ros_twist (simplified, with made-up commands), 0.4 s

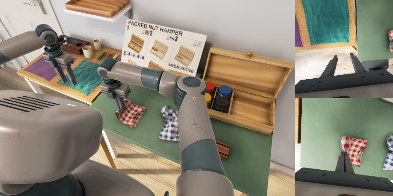R 534 189 823, 1 -6 -100, -6 -100 6, 2. L 552 475 920, 0 0 -100, -7 -100 0, 52. Base. Camera 28 -169 1569, 61 26 -75, 33 -94 -5

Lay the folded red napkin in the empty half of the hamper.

right_twist: {linear: {x: 0.016, y: -0.133, z: 0.169}, angular: {x: -0.05, y: 0.00, z: 0.00}}
right_gripper: {position: 0.000}
left_twist: {linear: {x: 0.000, y: 0.000, z: 0.000}, angular: {x: 0.00, y: 0.00, z: 0.00}}
left_gripper: {position: 0.052}
cmd_vel: {linear: {x: 0.000, y: 0.000}, angular: {z: 0.000}}
